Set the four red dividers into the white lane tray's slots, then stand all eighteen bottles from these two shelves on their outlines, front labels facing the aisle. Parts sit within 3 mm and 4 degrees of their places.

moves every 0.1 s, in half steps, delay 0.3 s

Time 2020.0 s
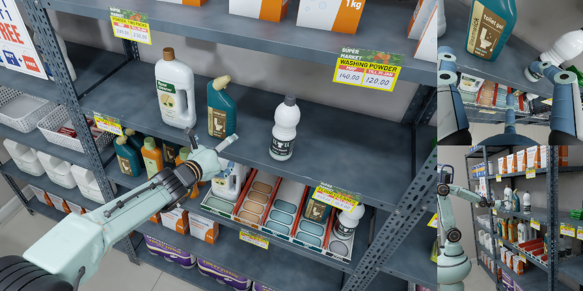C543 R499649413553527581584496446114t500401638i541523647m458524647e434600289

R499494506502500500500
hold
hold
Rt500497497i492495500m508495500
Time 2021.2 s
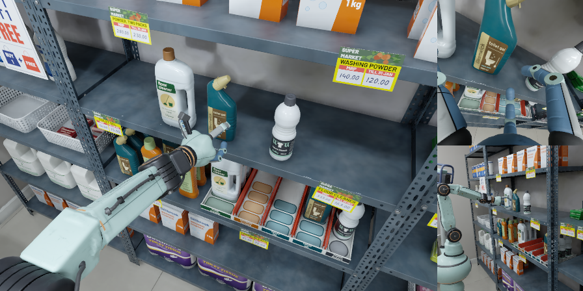C543 R496642418551526582585499447097t500389627i525514647m474515647e435600289

Rm501500500
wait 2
R508500517
R518500534
R525502547
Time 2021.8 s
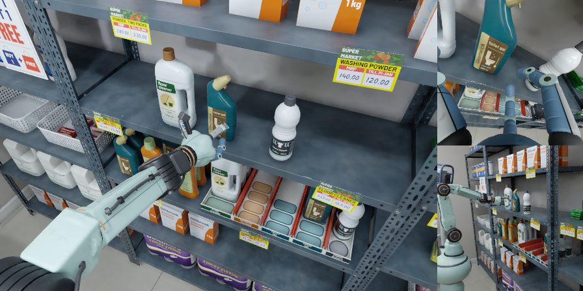C543 R496642418551526582585499447086t500390628i518510647m482511647e435600289

R526502553
R527500551
R525498547
R523498543
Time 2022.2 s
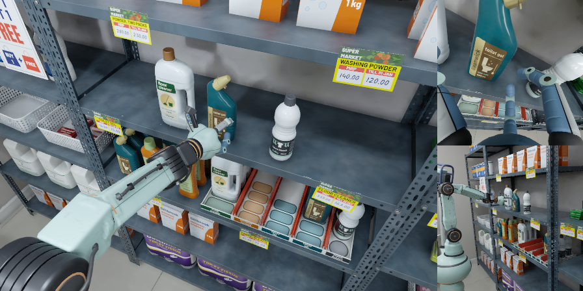C543 R501642426551526582585500447086t500390628i518510647m482511647e437600296

R524500539
R520498534
R515498528
R508498515
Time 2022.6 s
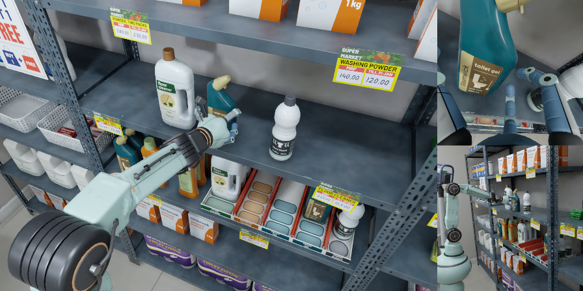C543 R506642436551526582585499447086t500390628i518510647m482511647e442601307

hold
hold
hold
Rt500510509
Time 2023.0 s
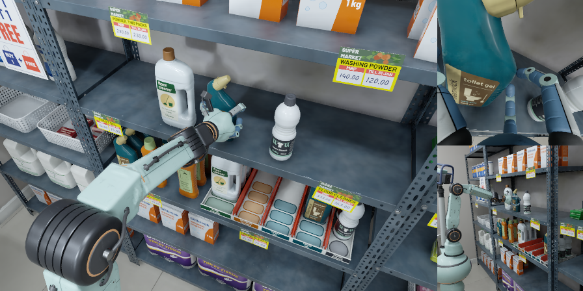C543 R509642441551526582585499447086t500390628i518510647m482511647e444602313

Rt500523517
Rt500523515
Rt500525513
Rt500529509
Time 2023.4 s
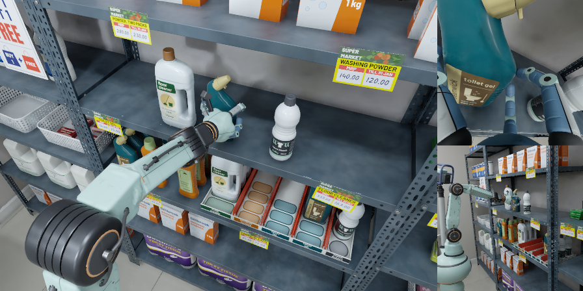C543 R509642441551526582585499447082t500395632i518510647m482511647e444602313

R502502500t500531509i499497499m500493499
Rt500527507i498491498m500486497
Ri497483496m502481496
Ri494479493m505479493
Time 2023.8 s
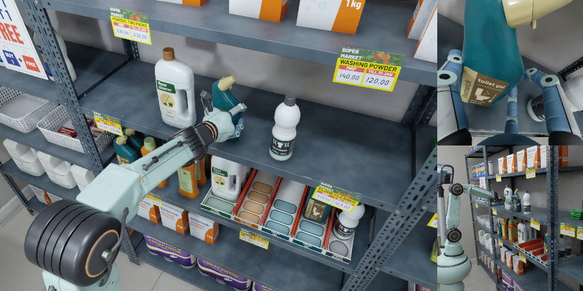C543 R509642441551525582585500447075t500414644i519517648m482518648e444602313

Ri491477492m507478493
hold
hold
R500498500
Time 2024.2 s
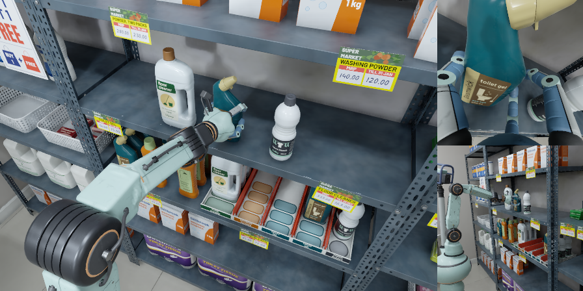C543 R509642441551525582585499447074t500416644i519517648m482519647e444602313

R500494500
R500488500
R500480500
R500474498
R500472498
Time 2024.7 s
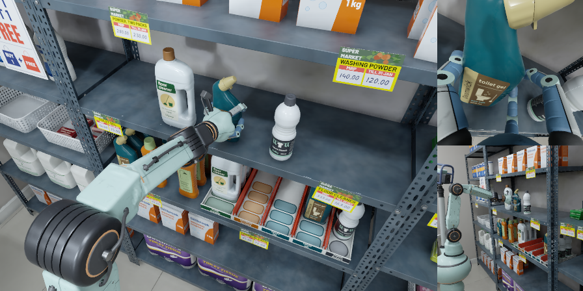C543 R509642441551526582585499447073t500415643i518515647m482517647e444602313

R500478498
R498490498502500502500
hold
hold
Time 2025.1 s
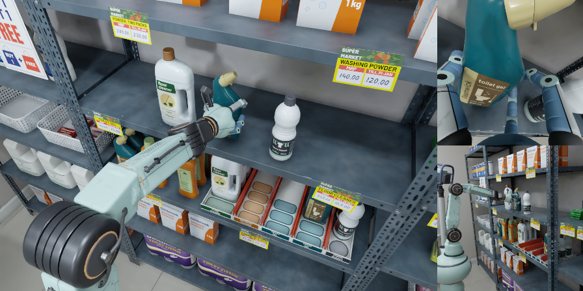C543 R509637441551526582585499447073t500414643i518515647m482517647e444602312

R492498477500504502500
R485500452500508502500
R480500425502510500500
R480506409502510500500
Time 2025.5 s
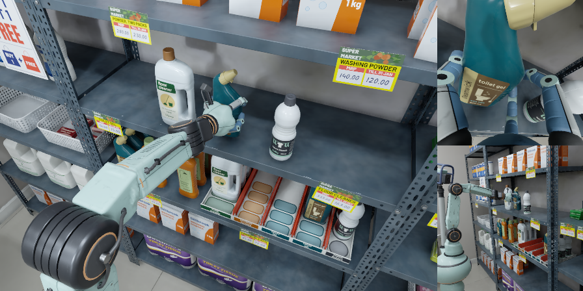C543 R509636441551526582585500447073t500414643i518515647m482517647e444601312

R487514412
R498522423500504502500
R507532440
R513538455
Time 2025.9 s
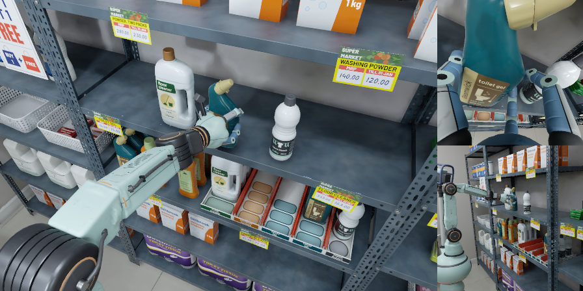C543 R505637426556525579581500442073t500414643i518515647m481517648e438600299

R518542468500500500500
R523542474500498500500
R526546481
R530552481
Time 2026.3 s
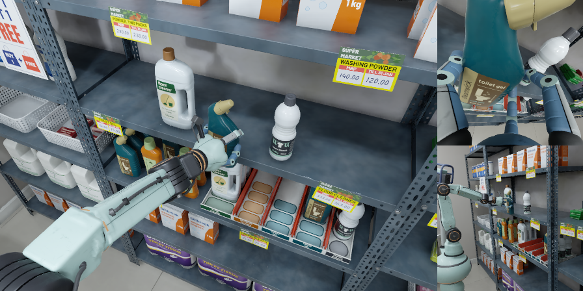C543 R506644412557525578580500441073t500414643i518515647m481517648e434600290

R538562482500498500500
R544574483500496500500
R546582483500496502500
R546582485500496502500
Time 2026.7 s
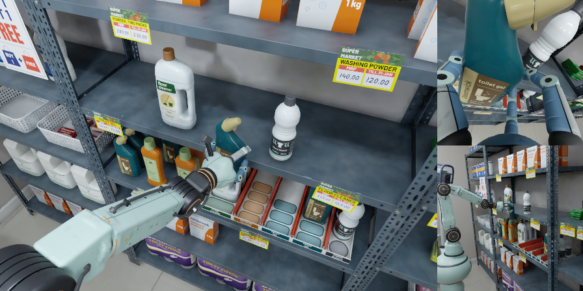C543 R512654408557526578581499441073t500414643i518515647m481517648e434600294

R546580485
R544578487502498500500
R542578488500496500500
R541580490
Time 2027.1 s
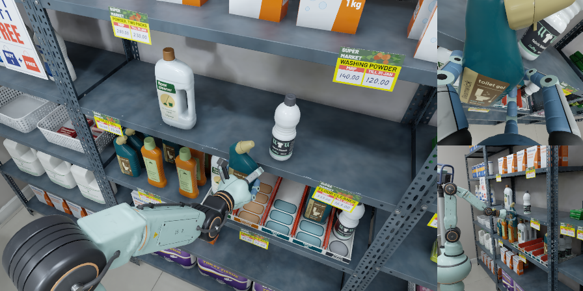C543 R522672404554526580583499444073t500414643i518515647m481516648e442601306

R541580492
R539580496
R540572504
R543564513502500500500
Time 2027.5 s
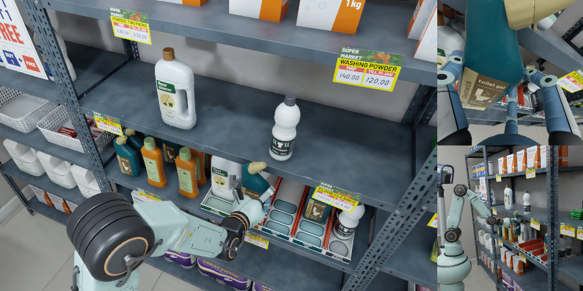C543 R531690402552526581584499446073t500414643i518515647m481516648e457605318

R549558528
R558552541
R563546551
R564544557
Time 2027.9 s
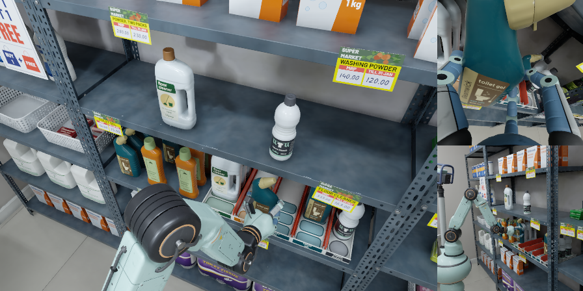C543 R539705402552526581584499446073t500414643i518515647m481517648e474614330

R558538555
R549532552500502500500
R539530551
R533530552
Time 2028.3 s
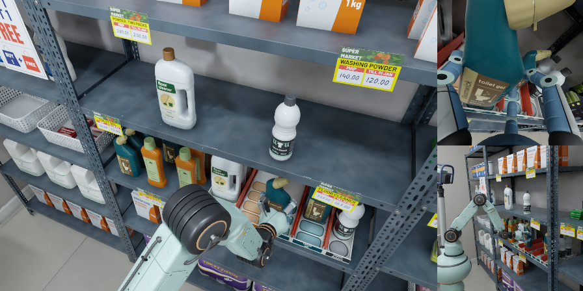C543 R554718414552526582585499447073t500414643i518515647m481516648e487627339

R528532555
R524530555
R519524548
R514516536
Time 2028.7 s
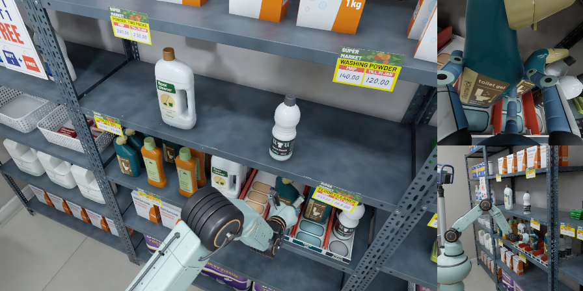C543 R564726425553526581584498446073t500414643i518515647m481516648e493638347

R506504519
R499498506
hold
hold
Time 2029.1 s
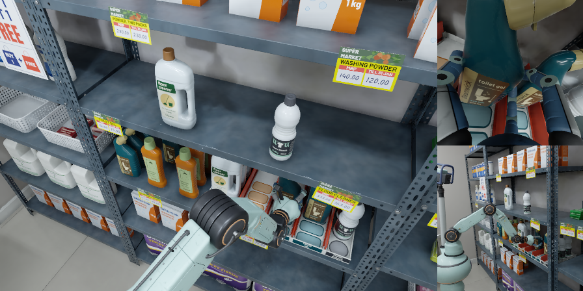C543 R569733436553526581584498446073t500414643i518515647m481516648e496647353

hold
hold
hold
R504500504502498502500
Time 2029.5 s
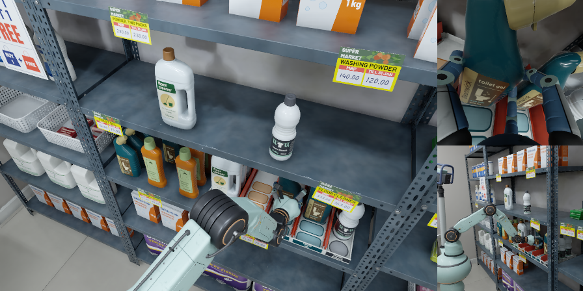C543 R569733437553526581584498446073t500414643i518515647m481516648e496648353

R507506509502496502500
R507508509
R505508509500498500500
hold
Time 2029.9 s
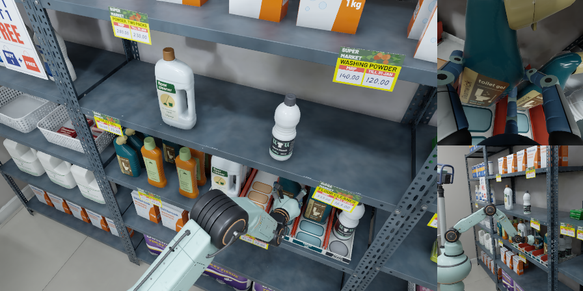C543 R570733437552526581584499446073t500414643i518515647m481516648e496648353

hold
hold
hold
hold
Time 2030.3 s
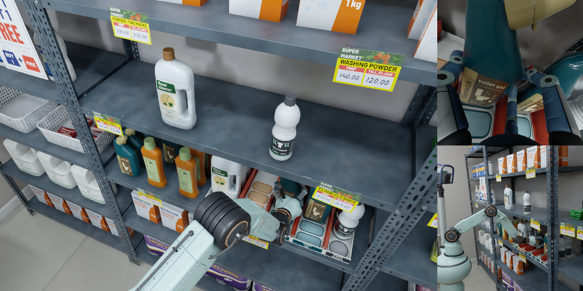C543 R571735439551526582585499448073t500414643i518515647m481516648e498651354

hold
hold
hold
R500500500502498502500
hold
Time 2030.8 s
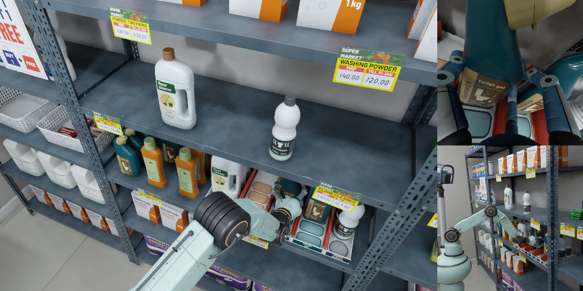C543 R571735439551526582585499448073t500414643i518515647m481516648e498651354

R500500498
R500498498500500500500
hold
R498498500
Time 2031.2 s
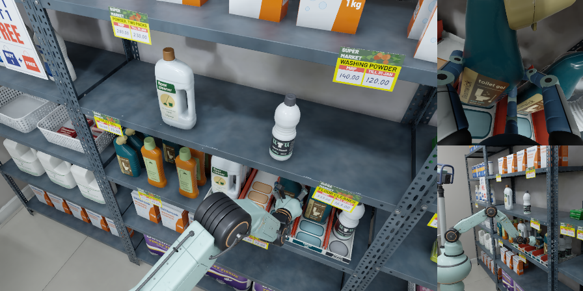C543 R571735439550526583586499448073t500414643i518515647m481516648e498651354

hold
hold
hold
Rt500490497i512507501m487508501
